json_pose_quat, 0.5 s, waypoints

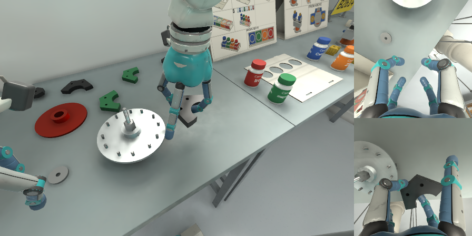R 356 -170 105, 3 2 -100, -75 -66 -4, 30, tips 0 -22 121, 84 0 118, 0 21 121, -84 0 118. L 281 113 129, 0 0 -100, -25 -97 0, 50, tips 0 31 123, 32 0 123, 0 -32 123, -31 0 123. Base. Head -29 47. Camera 146 -38 331, 60 -33 -73, -48 -88 0
{"right": {"position": [0.356, -0.170, 0.105], "rotation": [0.017, -0.911, 0.412, -0.012], "gripper": 0.030, "thumb": [0.000, -0.022, 0.121], "index": [0.084, 0.000, 0.118], "middle": [0.000, 0.021, 0.121], "ring": [-0.084, 0.000, 0.118]}, "left": {"position": [0.281, 0.113, 0.129], "rotation": [0.002, -0.992, 0.125, 0.001], "gripper": 0.050, "thumb": [0.000, 0.031, 0.123], "index": [0.032, 0.000, 0.123], "middle": [0.000, -0.032, 0.123], "ring": [-0.031, 0.000, 0.123]}, "base": [0.000, 0.000, 0.000], "head": [-0.501, 0.819]}

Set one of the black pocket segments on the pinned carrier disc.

{"right": {"position": [0.352, -0.117, 0.100], "rotation": [0.024, -0.970, 0.241, -0.008], "gripper": 0.015, "thumb": [0.000, -0.006, 0.114], "index": [0.085, 0.000, 0.118], "middle": [0.000, -0.002, 0.108], "ring": [-0.085, 0.000, 0.118]}, "left": {"middle": [0.000, -0.031, 0.123], "ring": [-0.032, 0.000, 0.123]}}
